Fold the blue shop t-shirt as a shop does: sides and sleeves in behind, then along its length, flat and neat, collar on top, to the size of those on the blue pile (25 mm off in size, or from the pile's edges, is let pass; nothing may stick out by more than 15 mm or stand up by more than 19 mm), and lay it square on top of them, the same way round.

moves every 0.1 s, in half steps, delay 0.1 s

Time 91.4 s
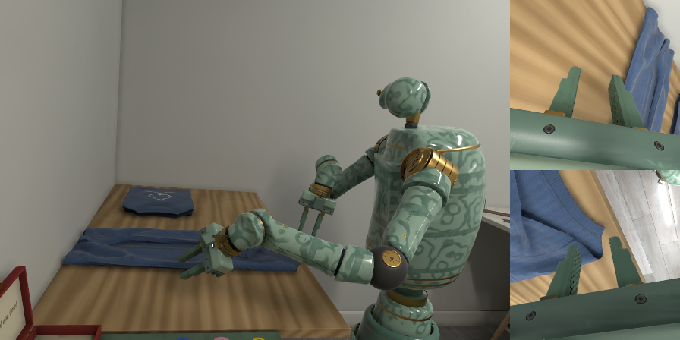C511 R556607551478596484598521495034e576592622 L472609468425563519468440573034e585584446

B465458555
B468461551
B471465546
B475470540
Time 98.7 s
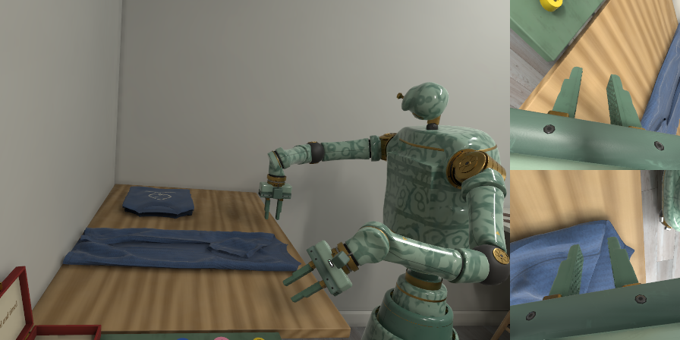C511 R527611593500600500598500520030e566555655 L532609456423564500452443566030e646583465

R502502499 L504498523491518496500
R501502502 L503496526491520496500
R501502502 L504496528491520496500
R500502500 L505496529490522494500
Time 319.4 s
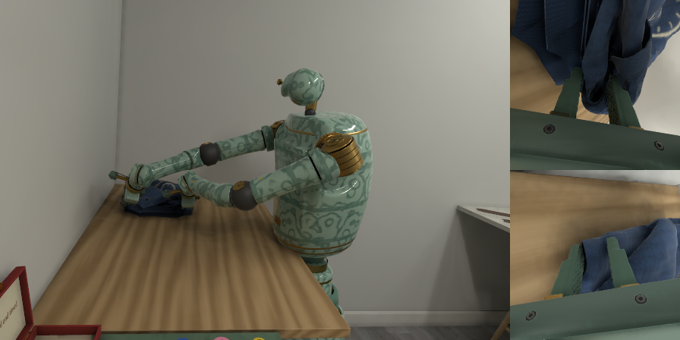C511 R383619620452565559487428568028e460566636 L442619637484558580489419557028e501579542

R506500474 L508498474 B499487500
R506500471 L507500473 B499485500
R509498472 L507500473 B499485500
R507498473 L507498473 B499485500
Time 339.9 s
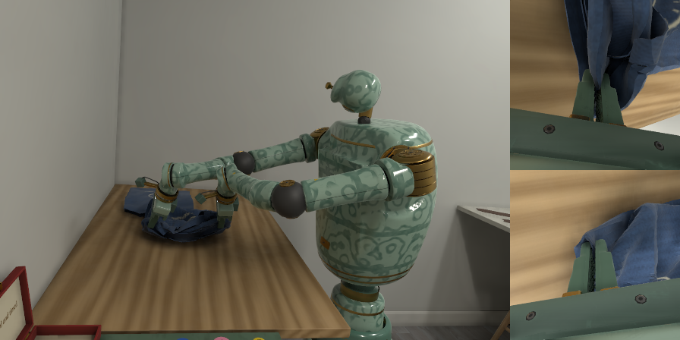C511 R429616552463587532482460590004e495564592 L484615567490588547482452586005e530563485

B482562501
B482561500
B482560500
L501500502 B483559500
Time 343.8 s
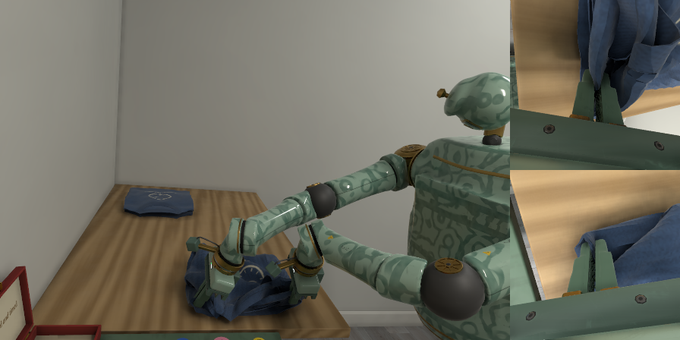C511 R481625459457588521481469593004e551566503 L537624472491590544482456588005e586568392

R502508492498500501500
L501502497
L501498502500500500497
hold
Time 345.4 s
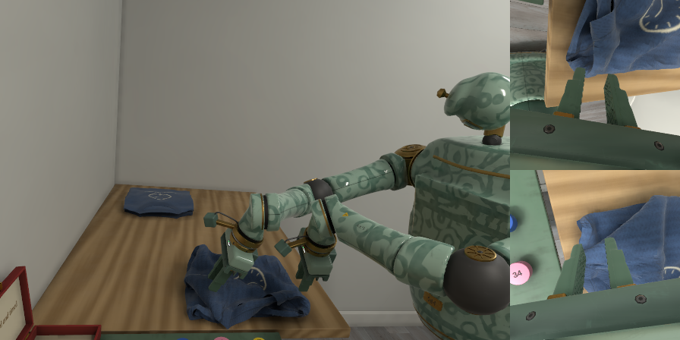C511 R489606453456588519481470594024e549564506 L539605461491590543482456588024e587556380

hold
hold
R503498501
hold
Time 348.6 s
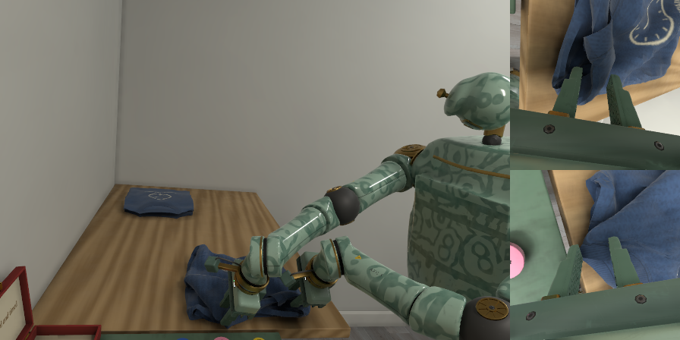C511 R498624450467585540483453586032e560563483 L536619468473576559485436575030e596575378

R497504506 L499504510
R498504508 L499504510
R498504508 L498504508
hold
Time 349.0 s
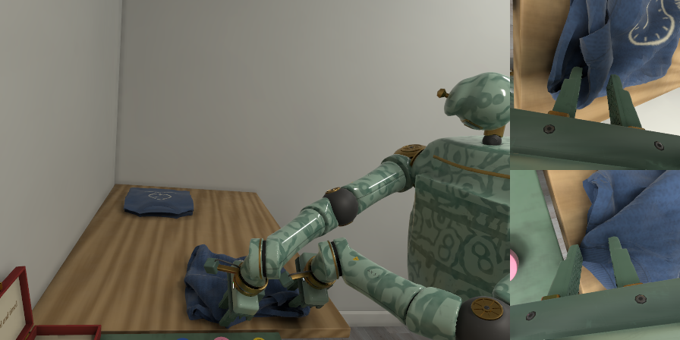C511 R497625451466585541483452586032e560564485 L536620470473575560486435575030e595576380

hold
hold
hold
R501500502502500499492 L501500502499500498494
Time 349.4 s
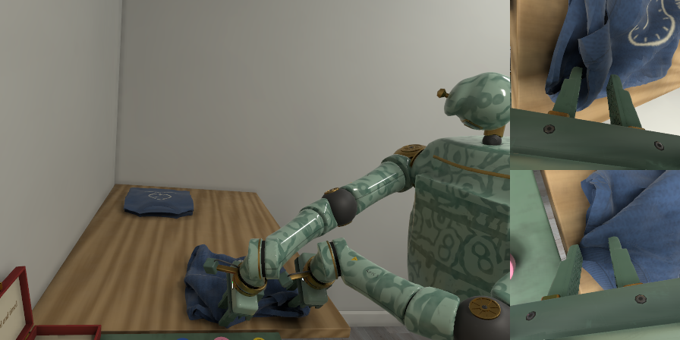C511 R497626452466585541483452586032e560564485 L535621470473575560486435575030e595576381

R500502504501500497486 L503500501499498498488
R500502504
R499502505500502500494 L501500502500500500494
R499502505
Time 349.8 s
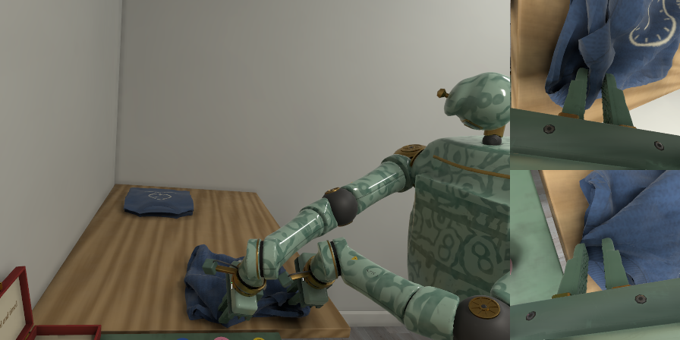C511 R496626453467585541483452586012e560564485 L536621470473576559484436575012e595576381

R500500504 L501500502
hold
R501500502
hold
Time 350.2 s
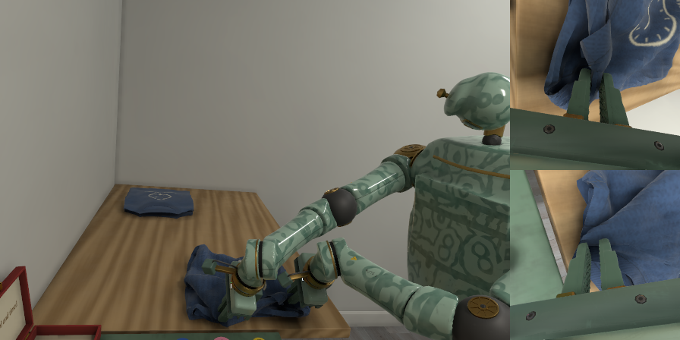C511 R496627454467585541483452586012e560565485 L536621471473576560485436575012e595576381

R500500500500498500496 L500500500500500500496
hold
L501500502
R502498499
R502498499500500500495 L501500502500500500495
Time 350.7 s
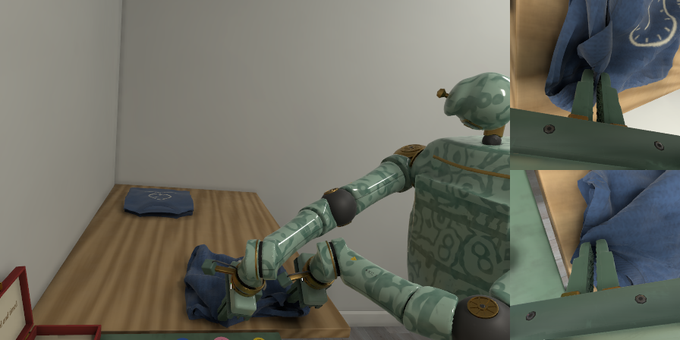C511 R496627454467585541482452586006e560565485 L535621471473576560485436575006e595576381

hold
hold
hold
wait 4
R501490502 L501492502
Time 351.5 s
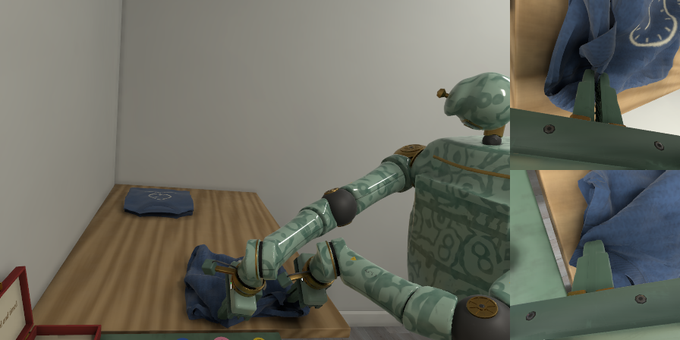C511 R496627453467585541482452586000e560565485 L535621471473576559485436575004e595576382

R499476503 L503482501
R498464504 L502472503
R495454507 L503464505
R494448510e478486529 L502460508
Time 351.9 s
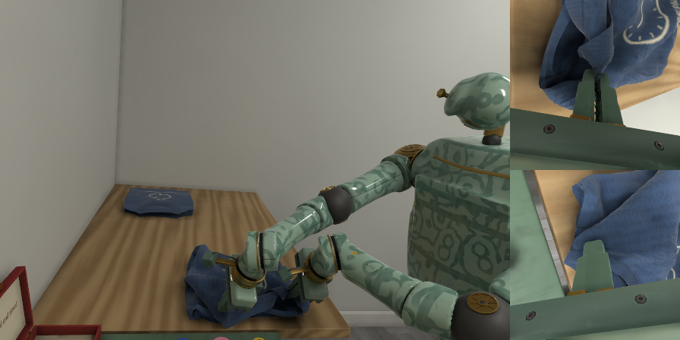C511 R496623454467585541482452586000e558564488 L536618471473576559484436575004e594575381

R493448516e478484529 L501462509
R493454516e482486524 L500464512
R493460516 L502468511
R495472512 L501480506
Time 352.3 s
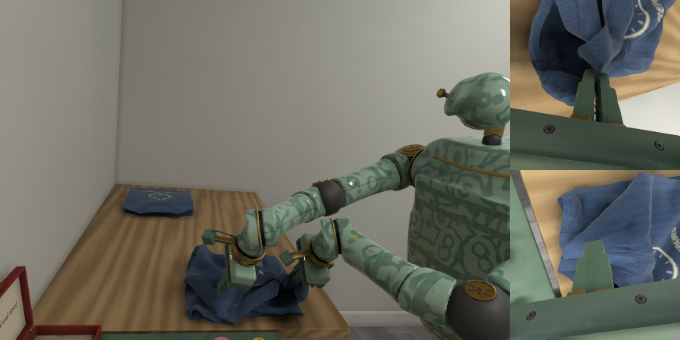C511 R494611457467585541482452586000e553562494 L536609473473576559485436575004e592570381

L499490503
hold
hold
hold
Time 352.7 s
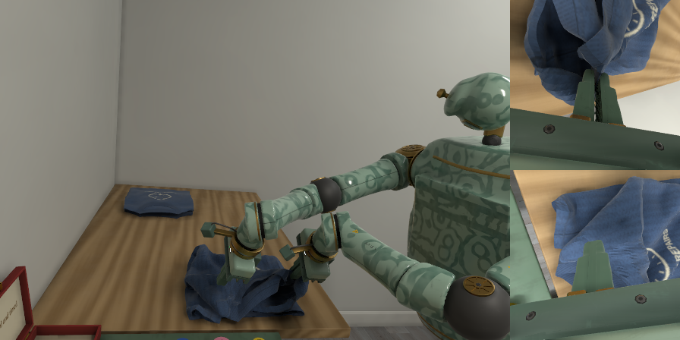C511 R493609458467585541482452586000e552561496 L535607474473576560485436575004e591569382

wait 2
R508508493492502498540
R513518486484502493540
R514526485478502490540
R514530485475502489521
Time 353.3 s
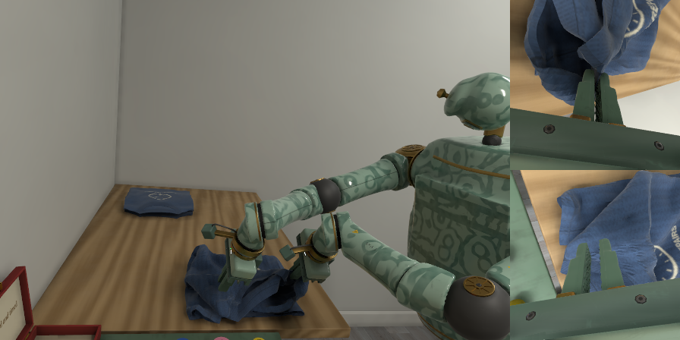C511 R495611456470588537482457588027e552562497 L535607474473576560485436575004e591569382

R515534489474504487500
R513536495474504487500 L503498501
R510534497478502490500
R505528501482502492500
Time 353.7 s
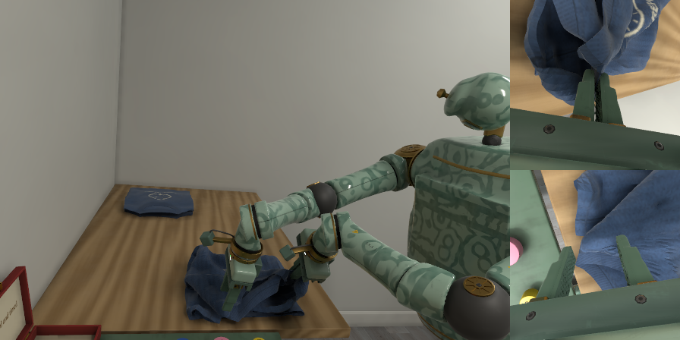C511 R497618454479596520481476595048e551566503 L536607474473576560484436575004e591569382

R504516502488502495500
hold
hold
hold
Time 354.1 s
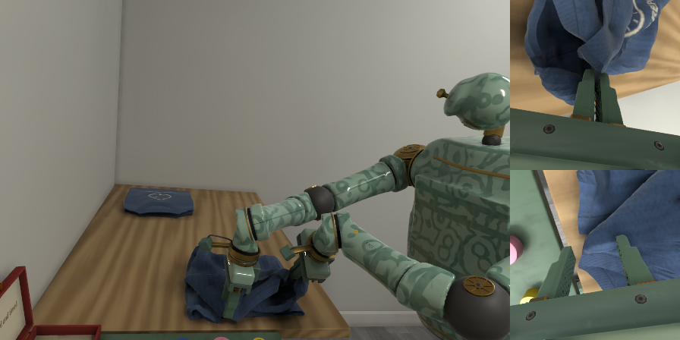C511 R498622454483598511482485597048e550569507 L536607474473576559484436575004e591569382

hold
R502504499
R502508499500498500500
R500510500
R501510502
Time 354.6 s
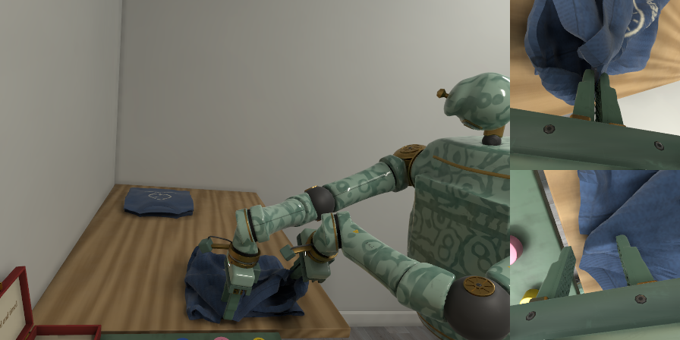C511 R498623454483598511481485597048e551569507 L536607474473576559485436575004e591569382

R503510501
R501510502
R500510500
R502510499
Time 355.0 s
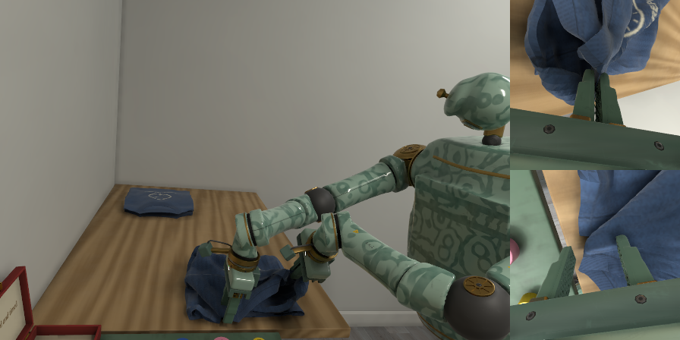C511 R498625454483598511481485597048e551570506 L536607474473576560485436575004e591569382

R502510499
hold
R500502500
hold
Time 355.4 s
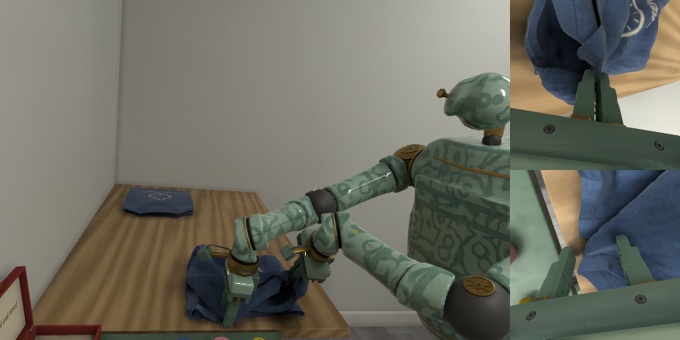C511 R498628454483598511481485597048e552571506 L536607474473576559485436575004e591569382

hold
R504502502501498502497
R506506506
R506506506502500499493
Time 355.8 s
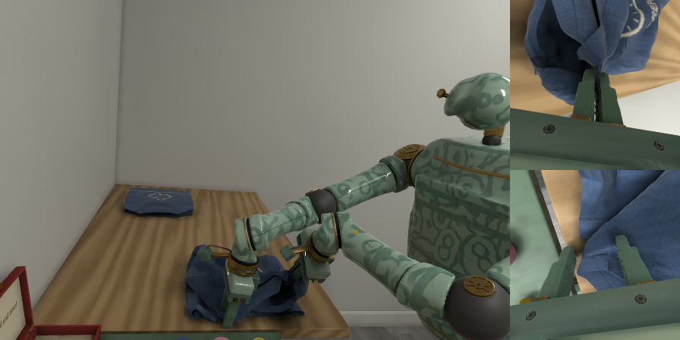C511 R498628454482598511480485597045e552571506 L536607474473576560485436575004e591569382

R503502505502502499485
R500500504500500500500
R500500504500500500490
R500498504500500500490
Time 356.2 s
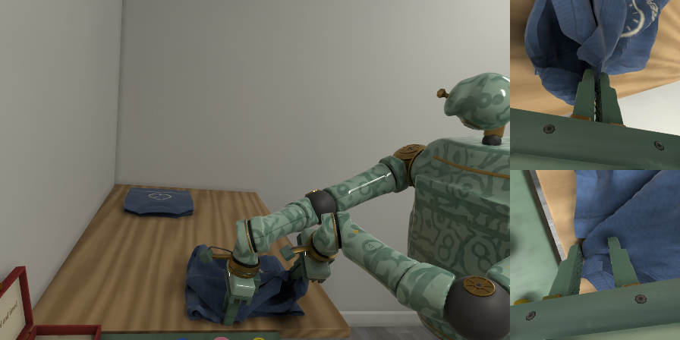C511 R499629455482598512480484597030e552572507 L536607474473576560485436575004e591569382

R500496504500500500493
R500496504
R499496503500500500494
hold
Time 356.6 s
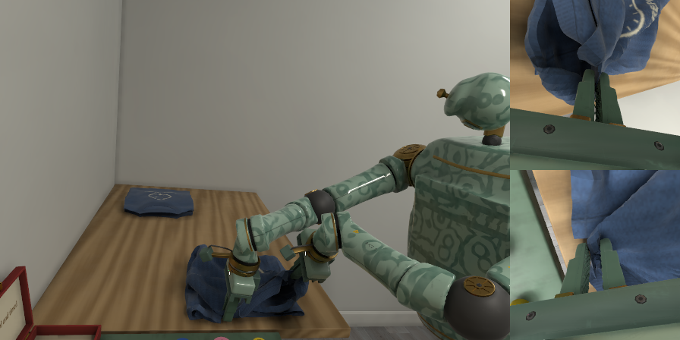C511 R499628456482598512480484597014e551572508 L536607474473576560485436575004e591569382

hold
R503498501
hold
R500498500
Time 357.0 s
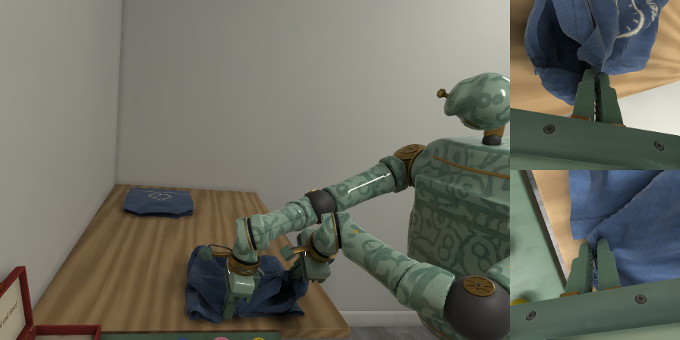C511 R499628456482598512480484597007e551572508 L536607474473576560484436575004e591569382

R500498500
hold
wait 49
R502496499
R500484500501500502500
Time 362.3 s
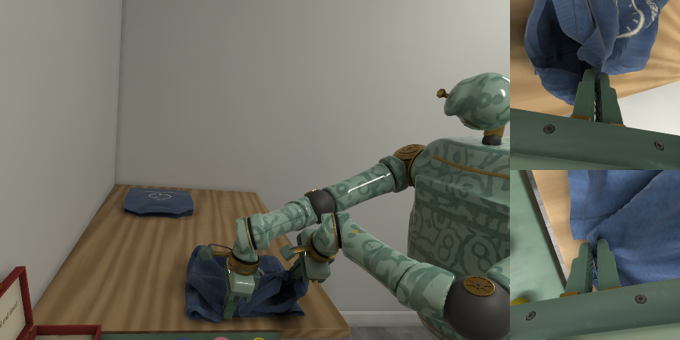C511 R499628456482598512480484597007e551572508 L536607474473576559485436575004e591569382

R498468504504500502500
R494456506505500504495
R492450507506500506500
R491450512507500505500
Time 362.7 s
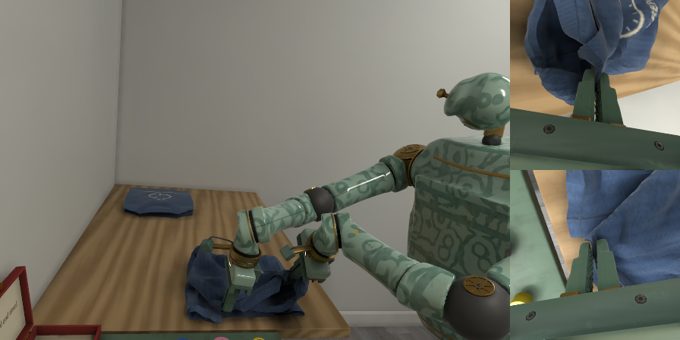C511 R498622457480597514480482596007e550570509 L536607474473576560485436575004e591569382

R487452517507498505500
R487458517507498505500
R488466516505500504500
R493480508
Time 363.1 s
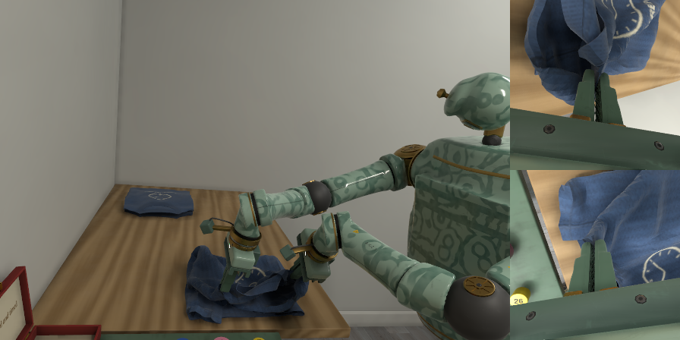C511 R495612460476595519480476595003e548566510 L536607474473576560485436575004e591569382

hold
hold
hold
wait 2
R498482504 L499484503497500499500
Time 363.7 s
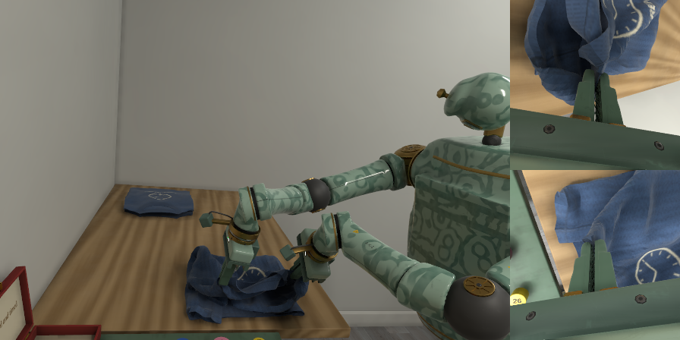C511 R494610461476595520481475595003e548565510 L536607474473576560485436575004e591569382

R493464508501500502500 L499468505496500500500
R491452512 L500456507493500500500
R492448514 L501450509492500498500
R488442516 L497444511490500499500
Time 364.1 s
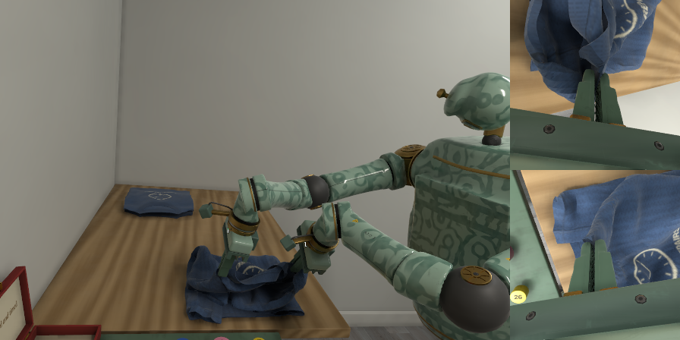C511 R493604462475595520481475595003e547562511 L535602475473578557484438577004e589564383

R486436520501500502500 L497442515490502499500
R487436526 L496440521490502499500
R488436530499500503500 L495440524490500499500
R487436533 L494442529490500499500
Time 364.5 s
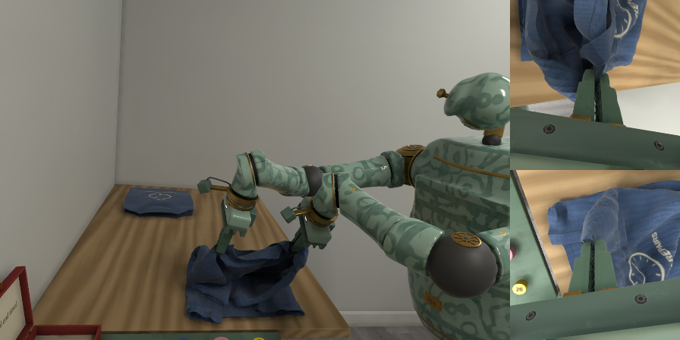C511 R490591466474594520481474595003e544556514 L534589478475582552484444581004e584553387

R489438537 L494444534490500499500
R488442539501498502500e492464535 L495446535490500499500
R489446541499498503500e490456543 L495448535490500499500
R491450540e493458539 L495452535492500498500
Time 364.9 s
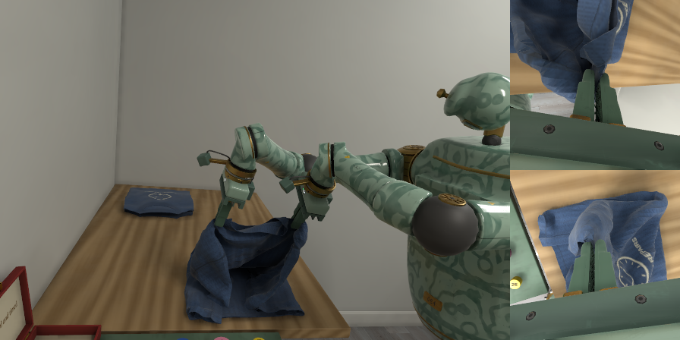C511 R487578474472594520481474595003e542549520 L533577485476586545483450585004e579541397

R492456537e497460534 L494458534493500500500
R491462533501500502500e498464529 L494464529494500501500
R493468527 L497470523496500500500
R498482517 L501482513497500499500
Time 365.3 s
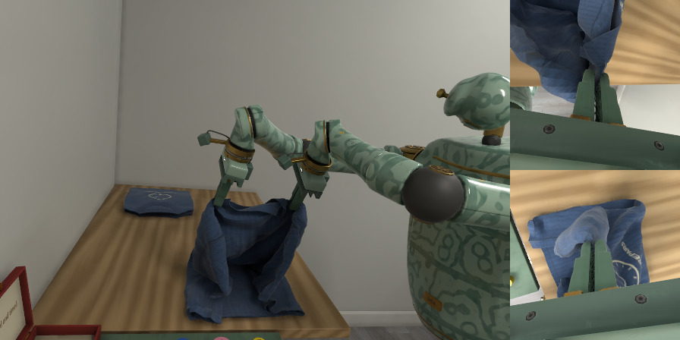C511 R485569481472594519481475595003e541540527 L531569491476588541483455588004e578533407

R500492504 L500492504
hold
hold
hold
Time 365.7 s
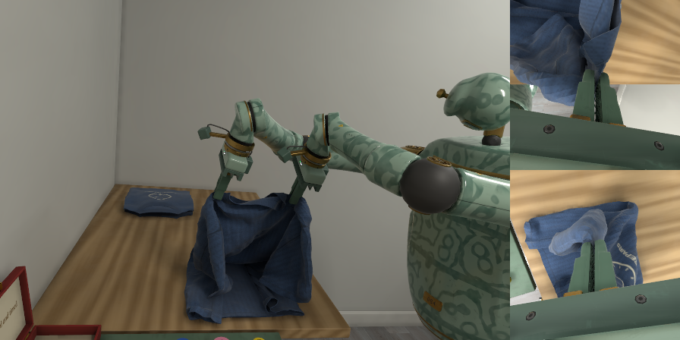C511 R485566484471594519481474595003e541539529 L531566494477589539482457588004e578531410

hold
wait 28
L502498499
R502500496 L502498496 B500499500
R505500493 L502498492 B500497499
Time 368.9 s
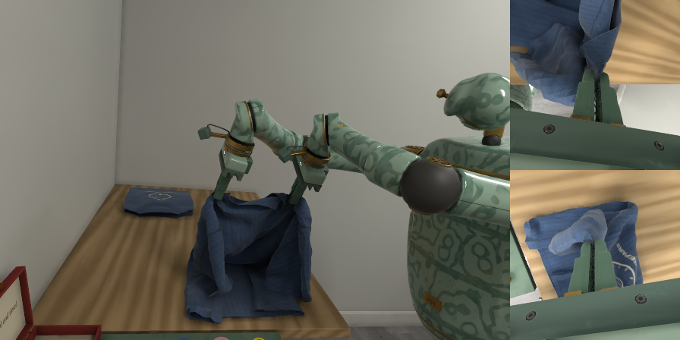C511 R484566484471594520481474595003e541539529 L531566494477589539483456588004e578531410

R505498488 L505500488 B500495499
R504498486 L507500489 B501494498
R506498483 L507498484 B501493498
R507498480 L505498481499498498500 B501492498
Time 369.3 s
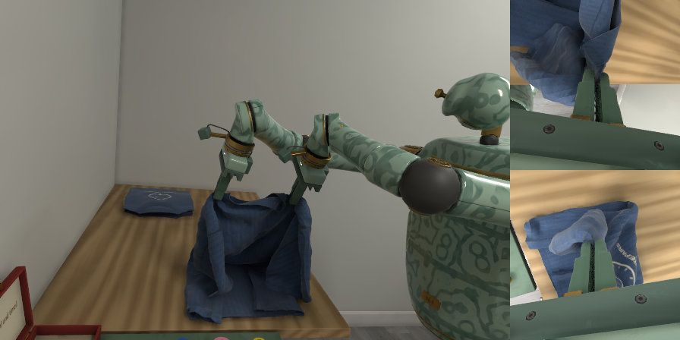C511 R485566484471594520481474595003e541538529 L531566494477589539483456588004e577531409

R508498477498498501500 L508498477 B500491497
R508498474 L509500476 B500490497
R511498471500498500500 L511500475 B501489497
R511498468 L511498471500498500500 B501488496
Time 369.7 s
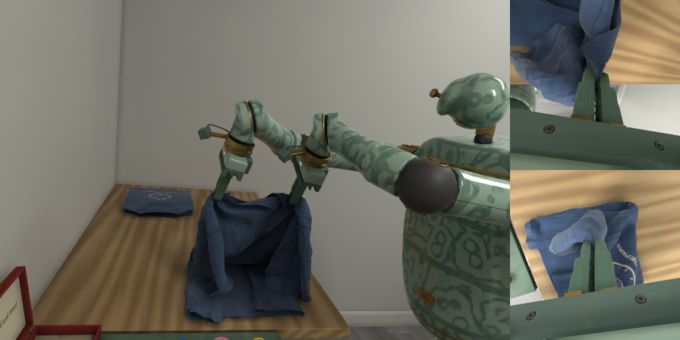C511 R485566484471594519481475595003e540538530 L531566493477589539482457588004e576531409

R509500464 L509498467 B501486496
R512498465500498500500 L510498466 B501485496
R511498463 L510500466498498501500 B501485496
R512500461498498501500 L511500463 B501485495
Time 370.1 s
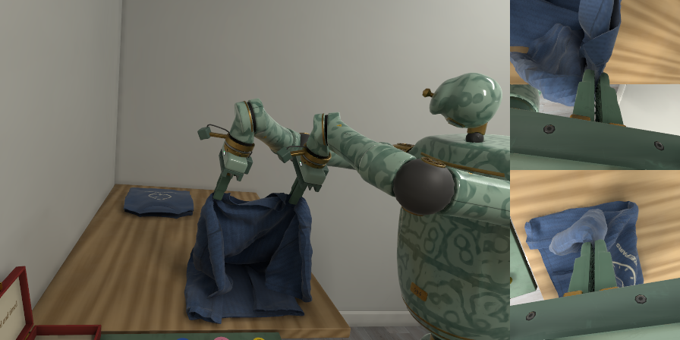C511 R485566484471594520481474595003e539537531 L531566493477589539483456588004e574531408

R513498458 L513498462499498498500 B501484495
R514498460501498502500 L513498462 B501484495
R514498460 L513498462500498500500 B501483495
R513498458500498500500 L514498460 B502483495
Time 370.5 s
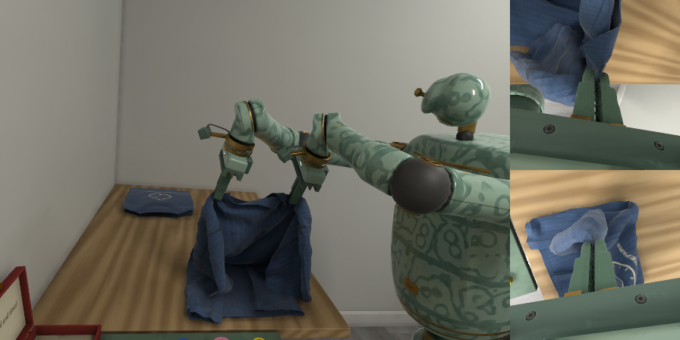C511 R485566484471594519481475595003e538536532 L531566494477589539483457589004e573531408

R513498458500498500500 L514500460 B502483495
R512498456500498500500 L512500461499498498500 B501483495
R514498457 L512498461 B501483495
R515498459498498501500 L513498462498498501500 B501484496
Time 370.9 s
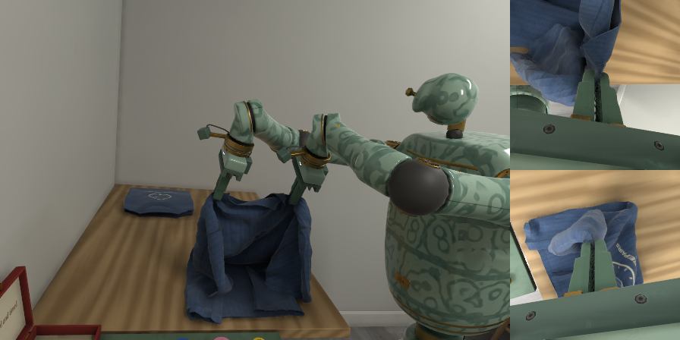C511 R484566484471594520481474595003e538535532 L531566494477589539483457588004e572531407

R512500461498496501500 L513500462 B501484496
R511498459 L511500463500498500500 B501485495
R511498463 L510498466 B501485495
R512498465501498502500 L511498468499498498500 B501486496
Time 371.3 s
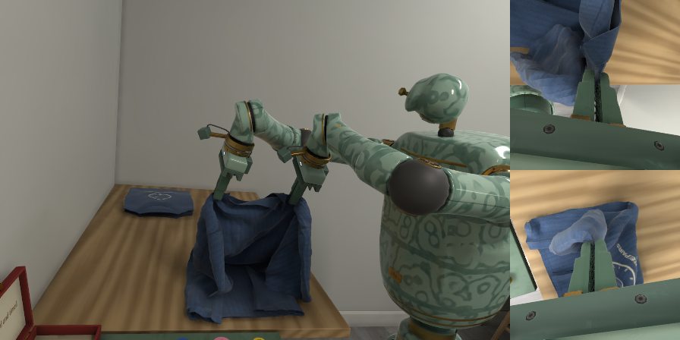C511 R485566484471594519481475595003e540534532 L531566493476589539483457589004e572532407

R510498466 L510498469 B501487497
R510498469 L509498472 B501488496
R510498469 L510500473 B501488496
R508498474500498500500 L509500476500498500500 B501489497
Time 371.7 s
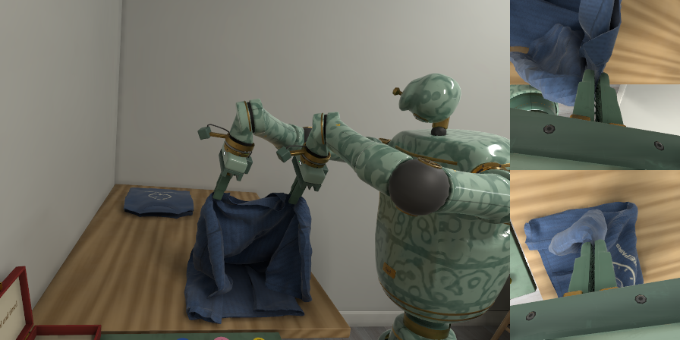C511 R485566484471594519481475595003e542532531 L531566494477589539483457589004e573532408

R509498479 L507498480 B501491498
R507498480 L507498480 B500493498
R505498481 L506498483 B500494498
R504498486 L505498488 B500494498
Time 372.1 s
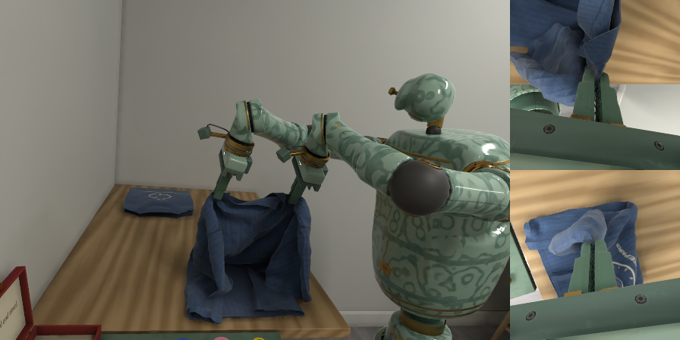C511 R485566485471594519481475595003e545530529 L531566494477589539483457588004e573532408

R502498492 L503498494 B501495499
R502498496 L502500496
R502498496 L502500496
hold
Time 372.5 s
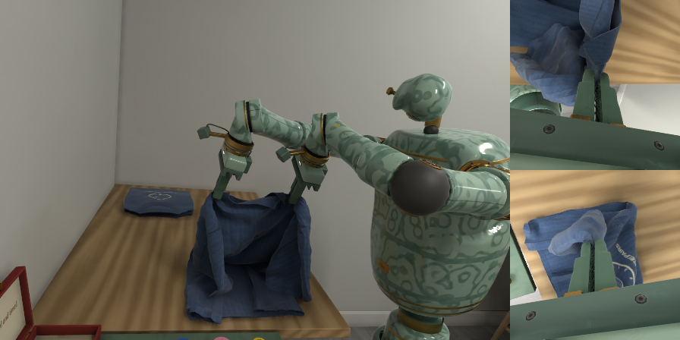C511 R484566485471594519482475595003e548529527 L531566494477589539483457589004e573532409

hold
hold
hold
L502498499
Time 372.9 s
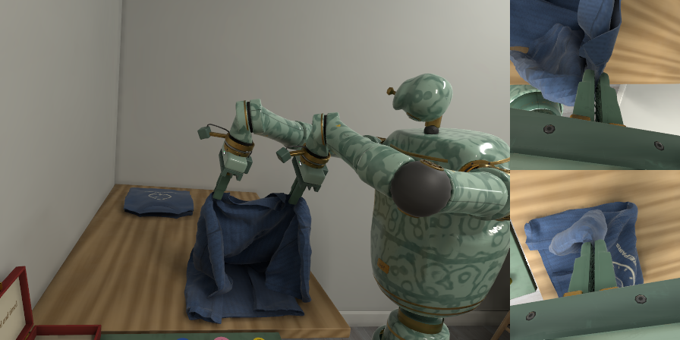C511 R484566484471594520481474595003e548529526 L531566494477589539483457589004e574532408

hold
hold
hold
hold
B500495500
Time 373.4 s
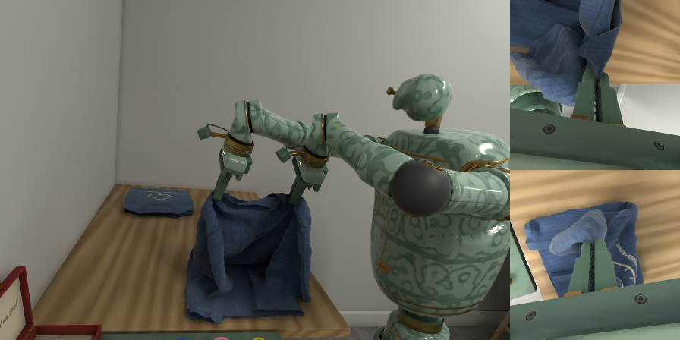C511 R484566484471594520482474595003e548529526 L531566494477589539483457589004e574532408

B500487500
B500477500
B499468500
B499459500
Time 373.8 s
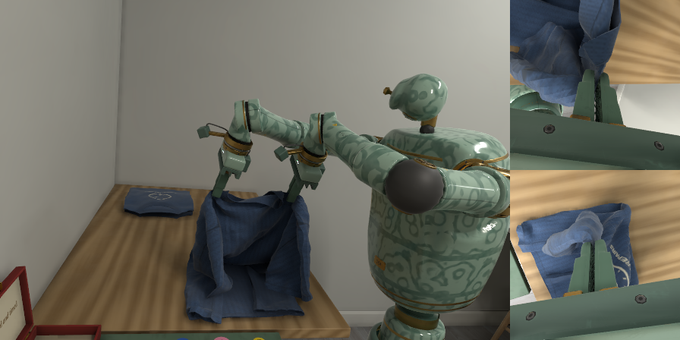C511 R483566489471594520482474595003e547529531 L530566498477589539483456588004e573532413

B499452500
B499446500
B499441500
B499437499
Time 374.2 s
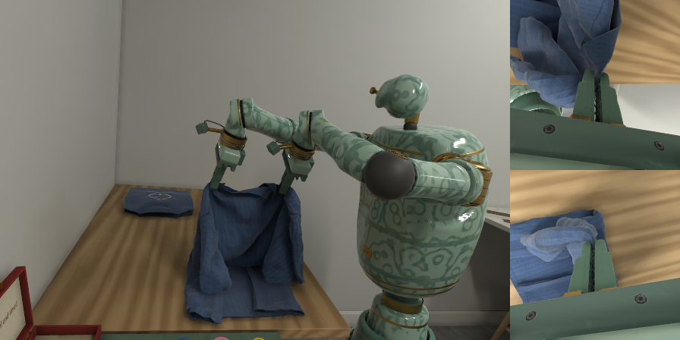C511 R479566512471594520482474595003e543529551 L525566521477589539483457588004e569532433

B499435499
B499435500
B499436500
B499438500
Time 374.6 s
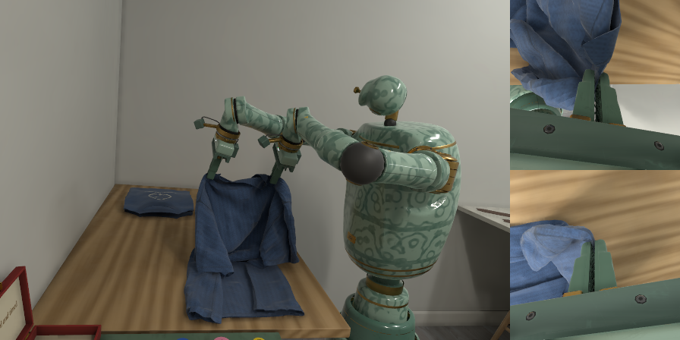C511 R473566540471594520482475595003e538529578 L520566549477589539483457589004e563532460

B500442500
B500447500
B499454499
B499461499
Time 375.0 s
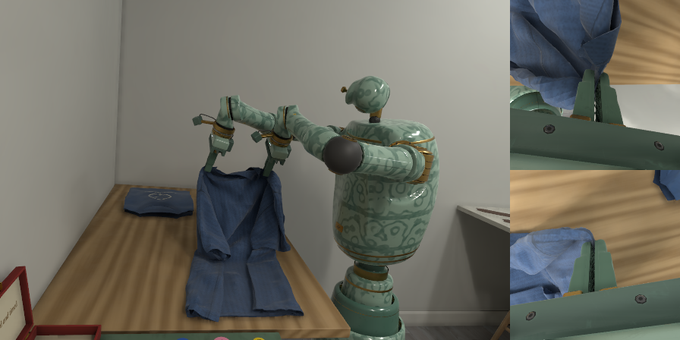C511 R468566564471594519482475595003e532529603 L514566573477589539483457589004e558532485

B499469500
B500478500
B500488500
hold
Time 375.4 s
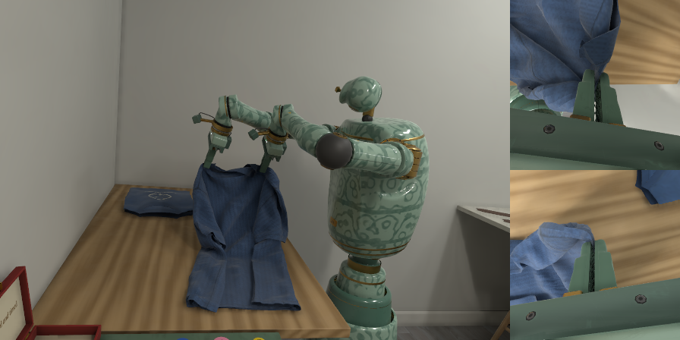C511 R466566576471594519482475595003e530529617 L512566585477589539483457589004e555532499

hold
hold
hold
hold
